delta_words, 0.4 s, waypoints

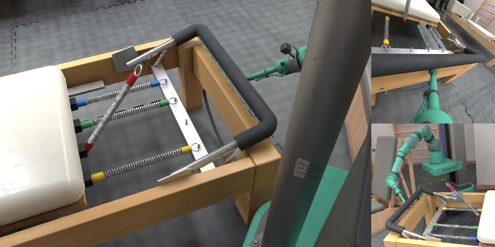R 135 794 947, -79 56 26, -6 -49 87, 40. Camera 1164, -4 72 69, 100 5 0

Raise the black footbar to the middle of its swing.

R left 3 up 4 near 1 tipaway 0
